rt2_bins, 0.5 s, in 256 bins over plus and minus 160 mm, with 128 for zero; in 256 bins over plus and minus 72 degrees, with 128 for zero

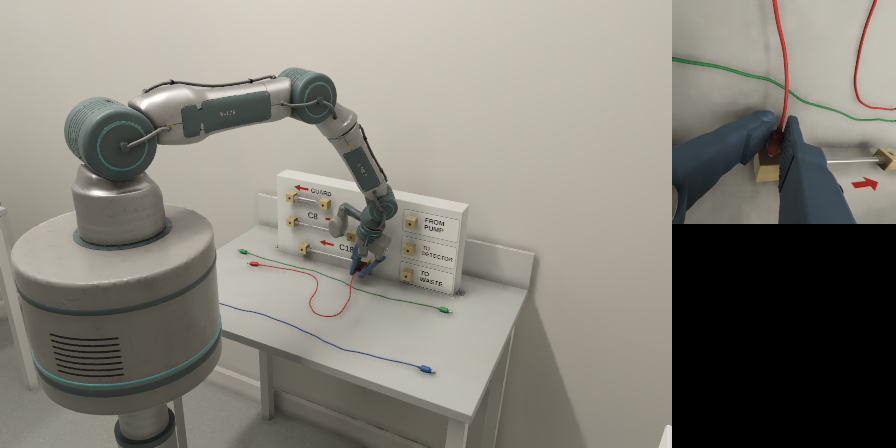R 522 -418 834, 24 24 -94, 39 87 32, 11. Base. Camera -913 -457 1615, 91 6 -41, 7 -100 2

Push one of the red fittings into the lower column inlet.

0 123 130 127 128 128 128 254 128 128 128
